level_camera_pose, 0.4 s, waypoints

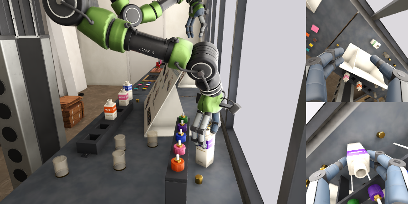R 148 300 541, -10 99 -9, -70 -14 -70, 35, tips 0 -26 145, 12 26 146, -12 26 146. L 220 13 1129, 0 100 0, 49 0 -87, 57, tips 0 38 145, 12 -36 147, -12 -36 147. Base. Camera 377, -1 32 95, 100 2 0
R537575385490599491430486430035t500500500i500500500m500500500 L555503532500600500549500413057t500500500i500500500m500500500 B500500500

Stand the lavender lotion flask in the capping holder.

R539555383495600493436491423020t500516495i500487497m500486496 L555503532500600500549500413058
